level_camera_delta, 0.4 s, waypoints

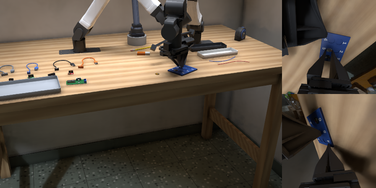R 181 483 1320, 47 70 -53, -39 71 58, 0. L 165 473 1273, 1 100 3, 69 1 -73, 17. Camera 499, 0 43 90, 100 0 0

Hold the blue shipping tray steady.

R500500500499500499500 L501506502501499500496
